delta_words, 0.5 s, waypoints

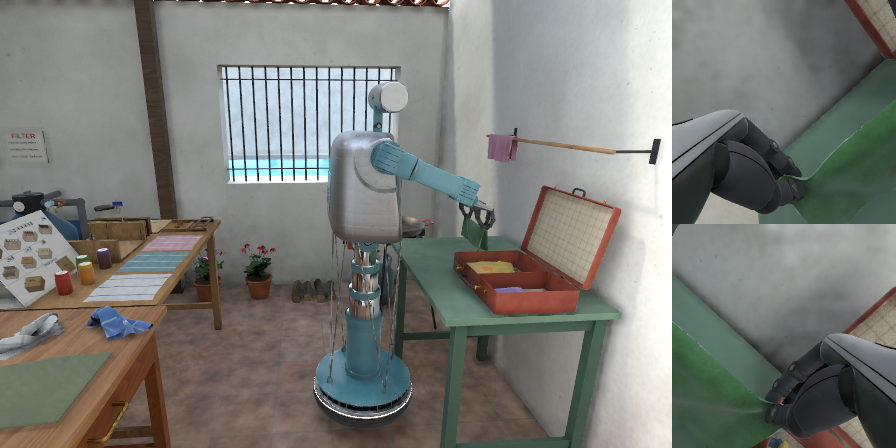R 675 499 1719, 18 98 1, 98 -18 9, 0, tips 14 37 124, 23 50 125, 3 51 125. L 658 499 1910, 17 98 1, -98 17 -8, 0, tips 15 -37 125, 21 -52 126, 3 -50 124. Base. Camera 682, 0 27 96, 100 0 0

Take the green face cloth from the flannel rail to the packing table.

R left 13 down 57 tipaway 0t504528488i496484492m501491495 L left 13 down 57 near 1t504471487i498520490m501508496 B500500500
